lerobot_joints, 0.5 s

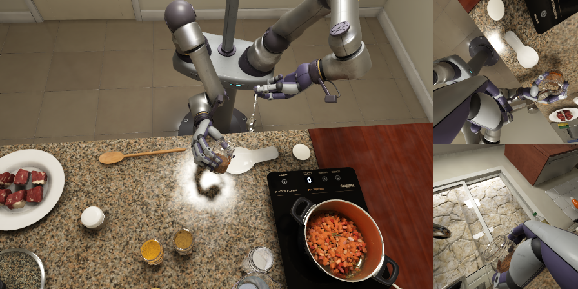R joints -32 53 104 8 -73 41, 650 104 152, 60 79 -8, 71 -49 50, 53, tips 16 15 137, 25 83 138, 6 85 138, -15 89 134. L joints -4 17 69 29 91 121, 482 164 283, 29 -95 -11, 33 -1 94, 0, tips 16 -45 136, 23 -59 137, 5 -58 137, -11 -28 71. Camera 1029 120 945, -47 -5 -88, -21 98 6
{"right_j1.pos": -31.9, "right_j2.pos": 53.1, "right_j3.pos": 103.5, "right_j4.pos": 8.5, "right_j5.pos": -73.1, "right_j6.pos": 40.5, "right_grip.pos": 51, "right_thumb_x.pos": 16.3, "right_thumb_y.pos": 14.6, "right_thumb_z.pos": 136.9, "right_index_x.pos": 25.4, "right_index_y.pos": 83.4, "right_index_z.pos": 137.9, "right_middle_x.pos": 5.5, "right_middle_y.pos": 85.4, "right_middle_z.pos": 137.9, "right_ring_x.pos": -15.2, "right_ring_y.pos": 89.0, "right_ring_z.pos": 133.8, "left_j1.pos": -3.6, "left_j2.pos": 16.7, "left_j3.pos": 68.7, "left_j4.pos": 29.0, "left_j5.pos": 90.6, "left_j6.pos": 121.4, "left_grip.pos": 0, "left_thumb_x.pos": 16.2, "left_thumb_y.pos": -45.3, "left_thumb_z.pos": 136.5, "left_index_x.pos": 23.1, "left_index_y.pos": -58.8, "left_index_z.pos": 137.0, "left_middle_x.pos": 5.5, "left_middle_y.pos": -58.3, "left_middle_z.pos": 137.1, "left_ring_x.pos": -11.0, "left_ring_y.pos": -27.6, "left_ring_z.pos": 70.6}

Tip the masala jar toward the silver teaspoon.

{"right_j1.pos": -26.7, "right_j2.pos": 55.4, "right_j3.pos": 99.0, "right_j4.pos": -14.8, "right_j5.pos": -75.1, "right_j6.pos": 38.7, "right_grip.pos": 36, "right_thumb_x.pos": 17.7, "right_thumb_y.pos": 31.5, "right_thumb_z.pos": 134.9, "right_index_x.pos": 24.5, "right_index_y.pos": 73.4, "right_index_z.pos": 136.3, "right_middle_x.pos": 5.5, "right_middle_y.pos": 79.1, "right_middle_z.pos": 136.1, "right_ring_x.pos": -15.3, "right_ring_y.pos": 88.2, "right_ring_z.pos": 133.6, "left_j1.pos": -3.9, "left_j2.pos": 19.1, "left_j3.pos": 62.3, "left_j4.pos": 29.6, "left_j5.pos": 97.3, "left_j6.pos": 125.4, "left_grip.pos": 0, "left_thumb_x.pos": 16.0, "left_thumb_y.pos": -58.1, "left_thumb_z.pos": 132.0, "left_index_x.pos": 22.1, "left_index_y.pos": -50.4, "left_index_z.pos": 133.7, "left_middle_x.pos": 5.5, "left_middle_y.pos": -53.5, "left_middle_z.pos": 134.7, "left_ring_x.pos": -10.9, "left_ring_y.pos": -27.6, "left_ring_z.pos": 70.9}
